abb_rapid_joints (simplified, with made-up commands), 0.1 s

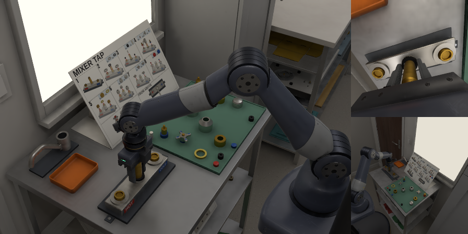R joints -34 49 67 0 64 26, 512 306 913, 0 0 -100, 14 -99 0, 41. Torso joints 496. Base. Camera -145 928 1917, 48 -59 -65, -77 -64 1
MoveAbsJ [-34.0,49.3,66.7,-0.1,64.1,26.0], v10, fine, tool0;
g_MoveTo 41.1;
Set_torso [496.2];
Set_base [0.0,0.0,0.0];

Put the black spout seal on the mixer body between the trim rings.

MoveAbsJ [-34.1,49.4,66.9,-0.1,63.8,26.1], v20, fine, tool0;
g_MoveTo 37.1;
Set_base [0.2,0.1,0.0];
